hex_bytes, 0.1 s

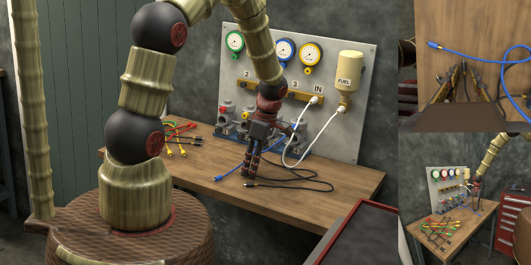R 185 723 1411, -14 99 6, 43 1 90, 28. Base. Camera 746, 1 39 92, 100 -3 0

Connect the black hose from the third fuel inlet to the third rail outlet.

800800800800800800FFF800800800
